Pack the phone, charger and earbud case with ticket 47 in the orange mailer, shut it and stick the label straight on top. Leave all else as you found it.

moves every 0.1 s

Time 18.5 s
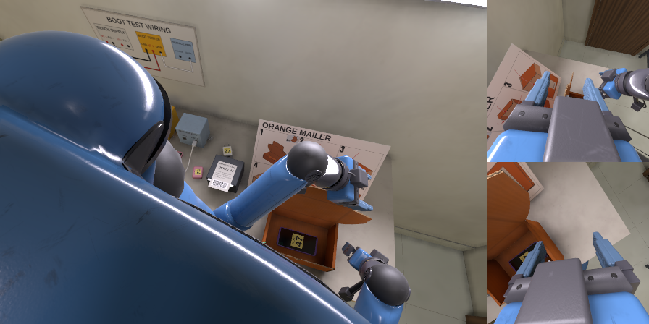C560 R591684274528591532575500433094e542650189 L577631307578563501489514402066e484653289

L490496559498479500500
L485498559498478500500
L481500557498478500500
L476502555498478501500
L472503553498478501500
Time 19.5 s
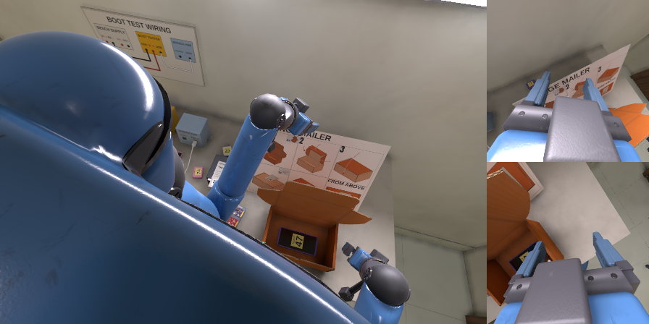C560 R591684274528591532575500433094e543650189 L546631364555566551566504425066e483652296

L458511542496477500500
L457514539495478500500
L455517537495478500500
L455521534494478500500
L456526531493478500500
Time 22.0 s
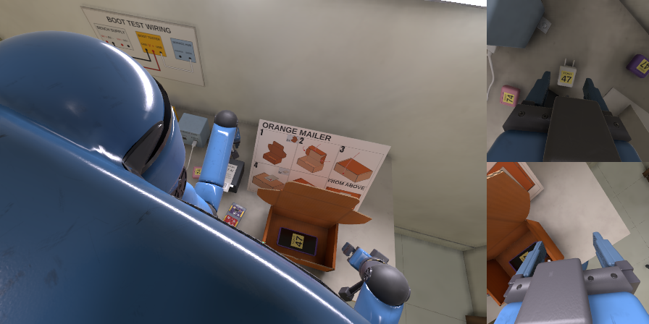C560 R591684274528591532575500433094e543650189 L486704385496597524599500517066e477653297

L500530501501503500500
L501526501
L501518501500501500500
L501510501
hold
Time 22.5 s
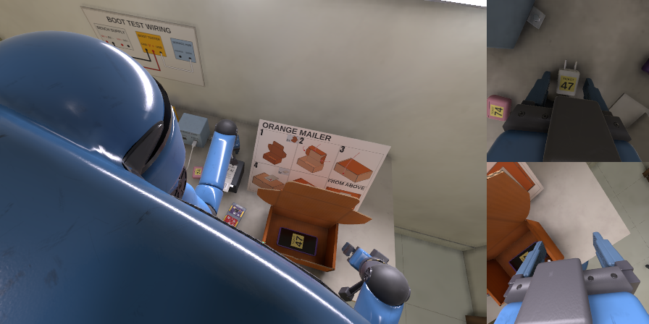C560 R591684274528591532575500433094e543650189 L486713385497597524599500514066e476653296

hold
L501502502500500500460
L501503502500500500460
L501503502500500500460
L500502501500500500460
L500502501500500500460
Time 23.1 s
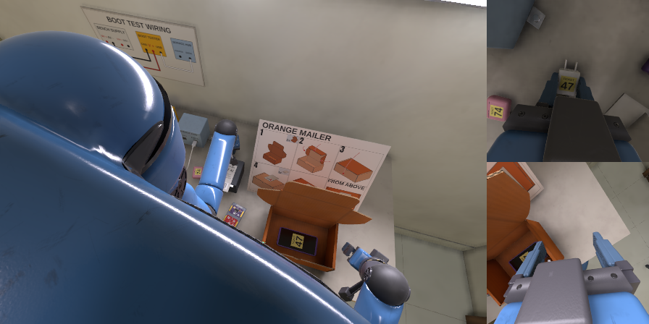C560 R591684274528591532575500433094e543650189 L486713385497597524599500514037e476653296

L501503501500500500462
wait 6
L500503503
hold
hold
hold
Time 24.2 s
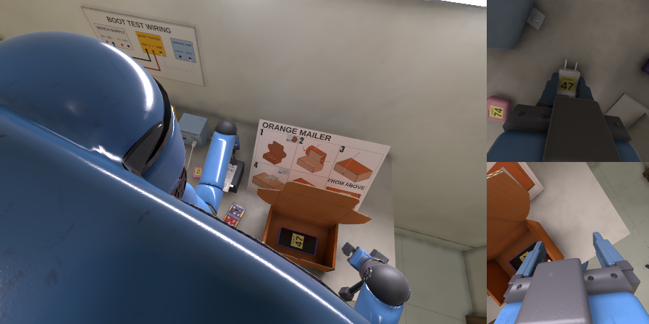C560 R591684274528591532575500433094e543650189 L486713385497597525599500514037e476653296

L501494501
L501483501
L501468500
L501455498
L503451490499501500500
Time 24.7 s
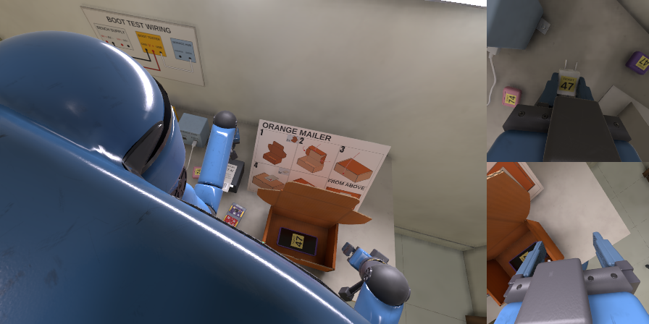C560 R591684274528591531575500433094e543650189 L486699384497597525599500514037e476653295

L504453479499502500500
L506463467499503500500
L507474456499504500500
L508486449500505500500
R501502500 L509496446500506500500
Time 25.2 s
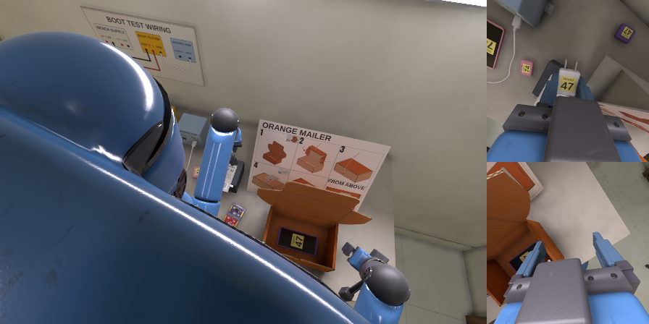C560 R591684274528591531575500433094e543650189 L489680364499597525600500507037e473653281

L509502445499506500500
L509504445499506500500
L510505446499506500500
L510505447499505500500
L511505450499505500500
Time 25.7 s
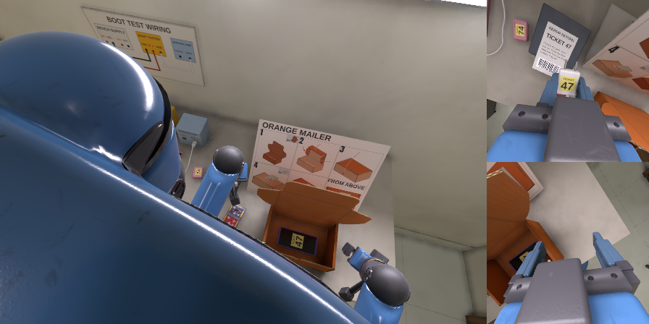C560 R591684274528591532575500433094e542650189 L494681334500597525600501496037e458648258

L512504454499505499500
L515504461499505499500
L519505467499505500500
L522505471500504500500
L528505473500504500500
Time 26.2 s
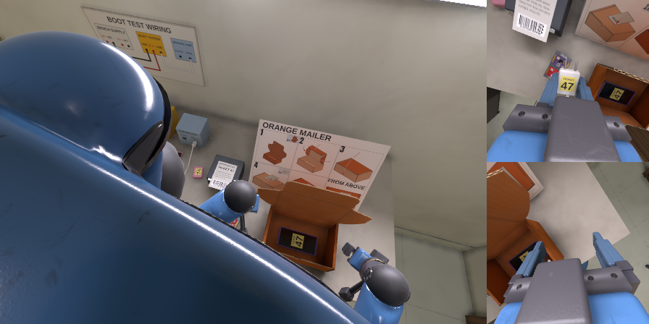C560 R591684274528591532575500433094e543650189 L504682312503597525599501487037e436643265

L539504475499505500500
L548504477499506500500
L553504481499506500500
L555504484499506500500
L555505485499506499500
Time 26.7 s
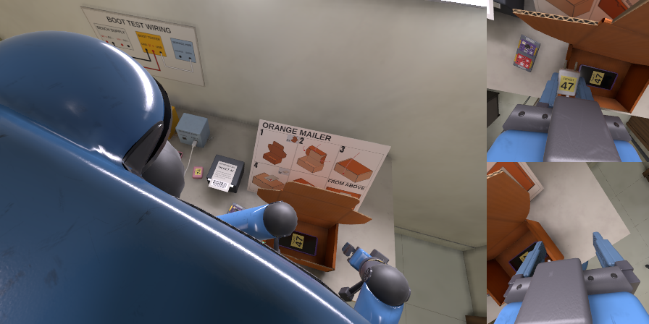C560 R591684273528591531575500433094e542650189 L528683300505597524597501477037e453651283

L544507488499505499500
L525512494
L510514498
L503510500
L502505501
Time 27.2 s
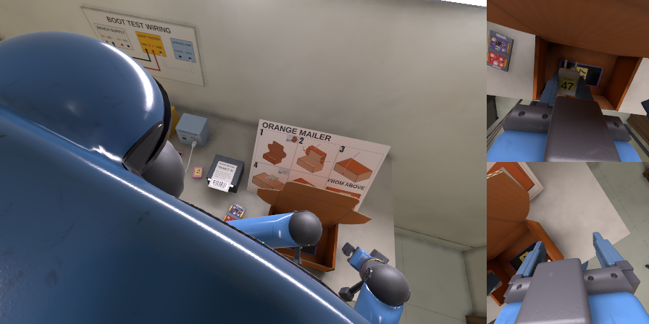C560 R591684274528591532575500433094e543650189 L541687296507597523596500472037e463653285

hold
hold
hold
hold
L501501500
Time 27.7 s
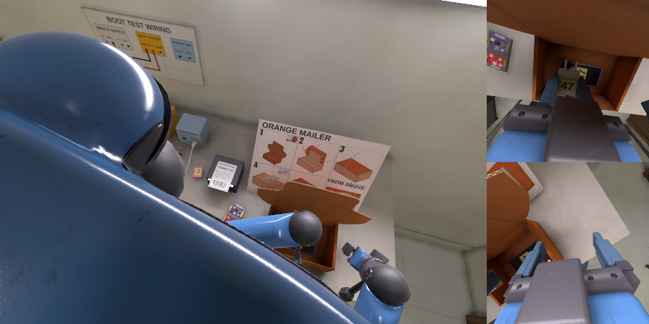C560 R591684274528591532575500433094e542650189 L541688296507597523596500472037e463653285

hold
L501501500
hold
hold
L502502501500506501500
L502502501500513501500
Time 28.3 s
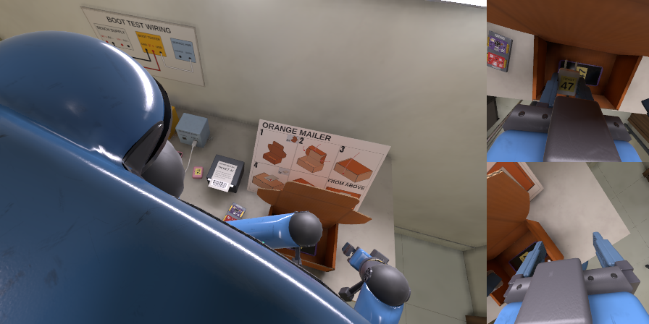C560 R591684274528591532575500433094e542650189 L541687296507597523595500469037e463653285

L501501501500519500500
L502501500500523500500
L502502500500524500500
L502502500500524500500
L502501500500524500500
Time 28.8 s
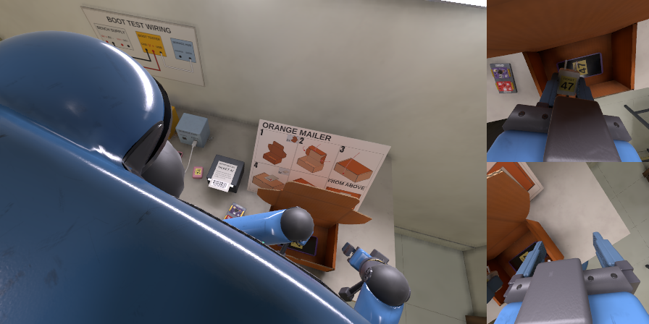C560 R591684274528591532575500433094e543650189 L542687296516597518574500433037e458652284

L502501500501523500500
L502502501501519500500
L501502500500514500500
L501502500500508500500
L501502501500503501500
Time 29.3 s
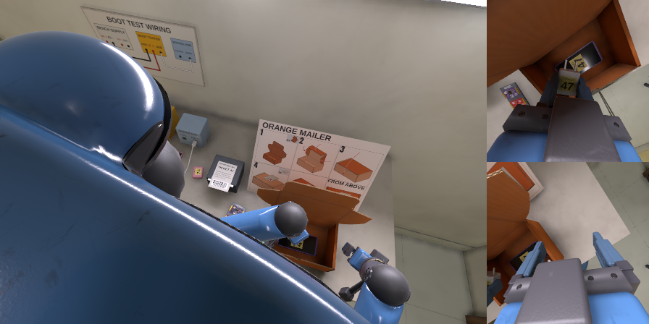C560 R591684274528591532575500433094e543650189 L542687295521597513549501413037e456652283

hold
hold
L501502501500507500500
L502502501500514500500
L501501500499518500500
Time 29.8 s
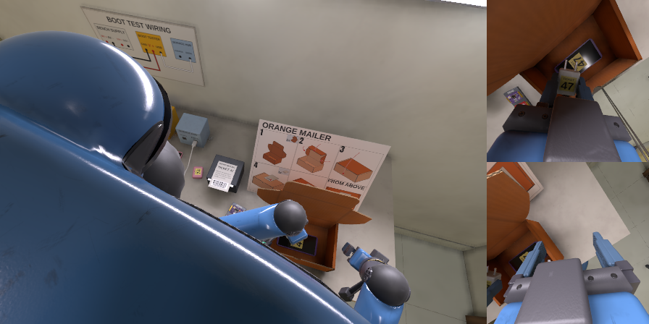C560 R591684274528591532575500433094e542650189 L542687295522597510539501408037e456652282

L501501500499522500500
L501502500500524500500
L501502500500524500500
L501502500500524500500
L501502501500523500500
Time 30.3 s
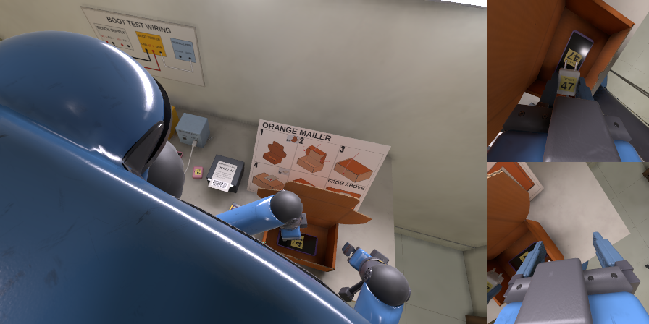C560 R591684274528591532575500433094e542650189 L542687295525597499495500400037e456652280

L501502501500519501500
L501502500500514501500
L501502500500508500500
L501502501500504500500
hold
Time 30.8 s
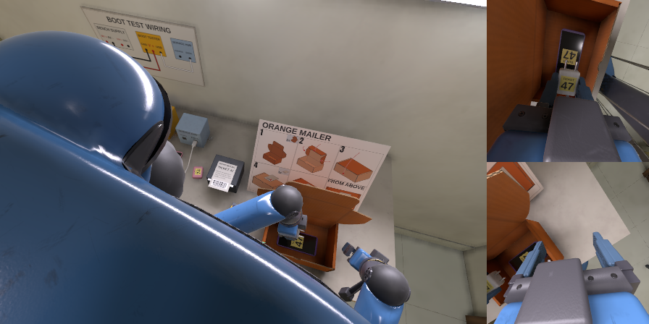C560 R591684274528591532575500433094e542650189 L542687295523597493472500404037e458652280

hold
L501508501
L501516501
L501528501
L500537501
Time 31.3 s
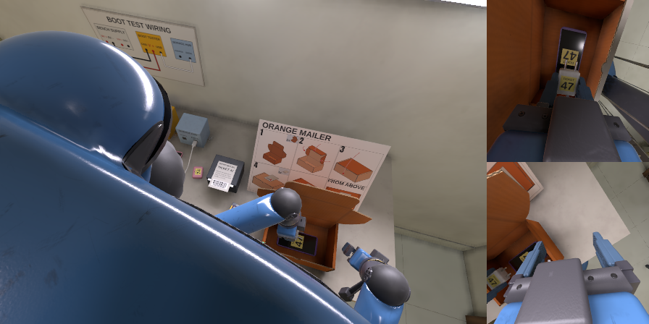C560 R591684274528591532575500433094e542650189 L542694295523597493472500404037e456652280

L500539501
L500536501
L500527501
L501518501500499500514
L501509501
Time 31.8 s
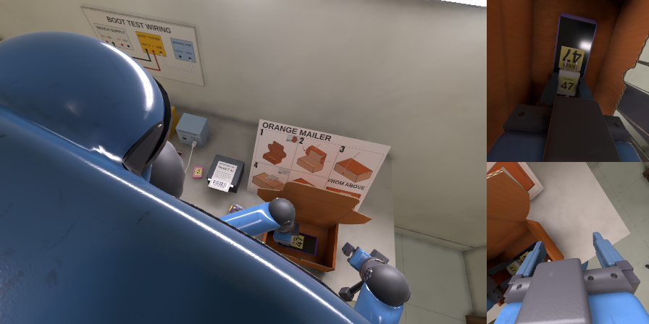C560 R591684274528591532575500433094e542650189 L542710295523597493473500404037e455651279

L501504501
hold
hold
hold
hold
hold
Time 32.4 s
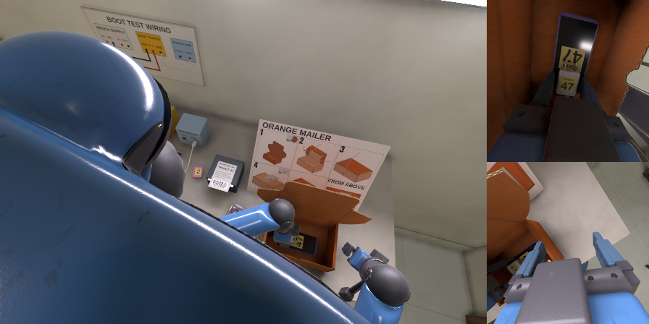C560 R591684274528591532575500433094e542650189 L542710295523597493473500404051e455651279

L501493501
L501482501
L501469500
L503457500500501499519
L512452496501503495500
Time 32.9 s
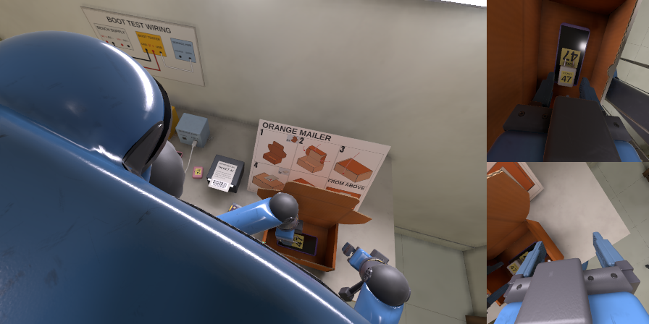C560 R591684274528591532575500433094e543650189 L542696294524597493472500404051e455651279

L520452491502504492500
L524453487502506490500
L526453484502508488500
L526454482501510488500
L527454483500511488500
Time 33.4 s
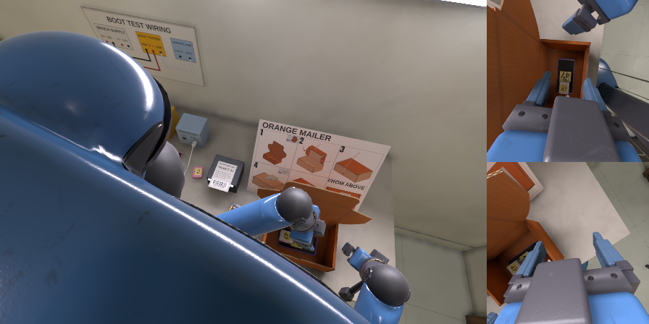C560 R591684274528591532575500433094e542650189 L554668286542590493461511408070e463653283

L528453489500510487500
L530453496500508487500
L531456508500506489500
L531460520501503490500
L528465532502500492500
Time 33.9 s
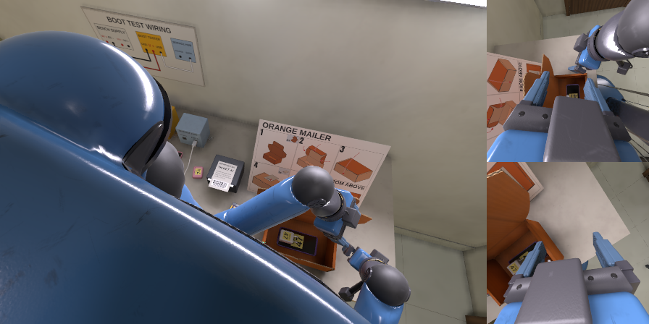C560 R591684274528591532575500433094e542650189 L570642287560579487453522414070e482653287

L524470540502498493500
L519476547502496495500
L514481551502494496500
L509485554501493497500
L505489555501493498500
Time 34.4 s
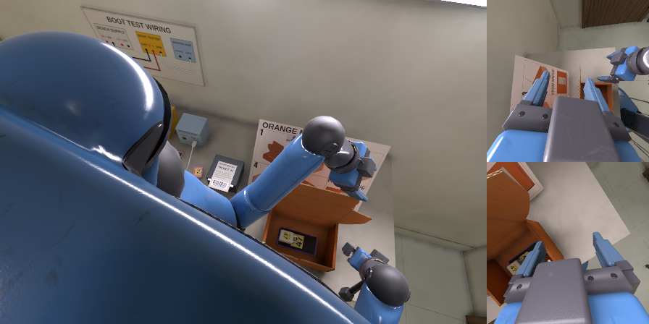C560 R591684274528591532575500433094e542650189 L579629313568573494463528412070e498650297

L500492556501493499500
L497495557501492500500
L493500557501492501500
L490503556500492502500
L486506554499492502500
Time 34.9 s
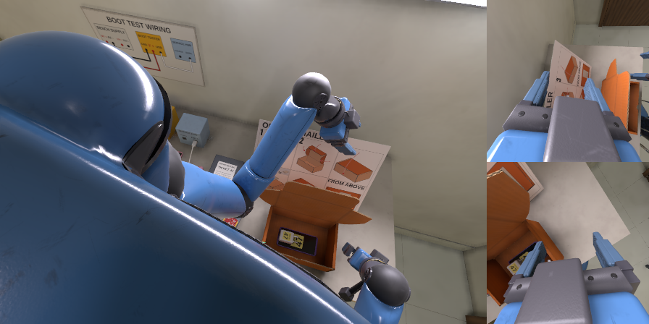C560 R591684273528591532575500433094e542650189 L575626344568574504475528407070e501646310

L483509553499493502500
L481514552499493502500
L480517550498493502500
L478521548497493503500
L476524545497494503500
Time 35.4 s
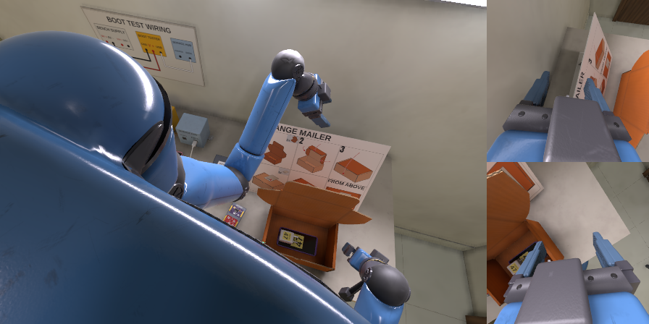C560 R591684273528591532575500433094e542650189 L564633371564577510486524404070e497644319

L475528542497495503500
L474532539496495503500
L473536536496496503500
L474538533496497504500
L475541529495498504500
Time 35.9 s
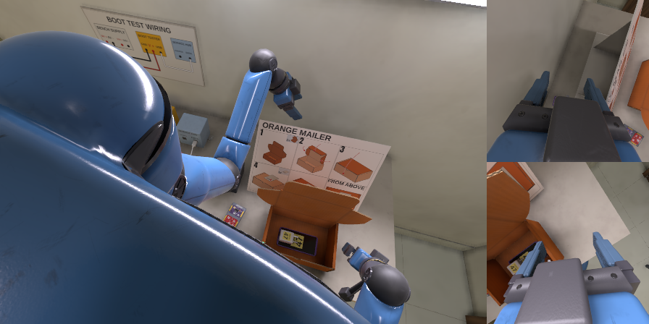C560 R591684273528591532575500433094e543650189 L549651391558581508492515401070e491643325

L476544526495499504500
L477547522496500504500
L477549519496501504500
L478551517496502505500
L479551515496504505500
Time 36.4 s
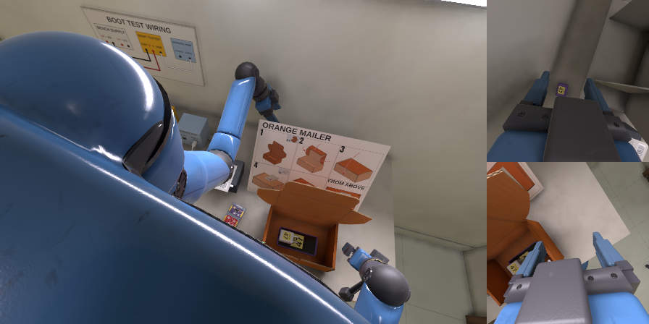C560 R591684273528591532575500433094e542650189 L535676402552585500490506401070e487641330

L482552512496505505500
L485550509497505505500
L492538507498504503500
L497525505
L500514503
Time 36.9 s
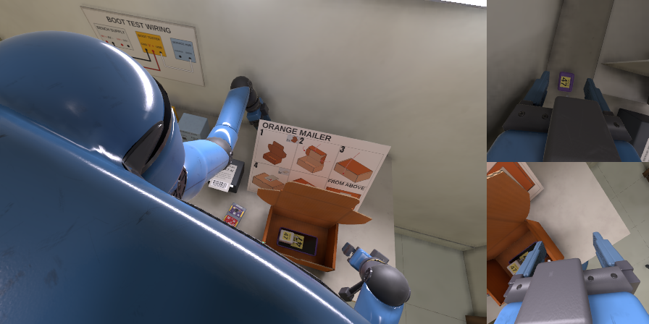C560 R591684273528591531575500433094e542650189 L528697405547588491482500402070e486636337

L501508503
hold
hold
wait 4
L501503504
hold
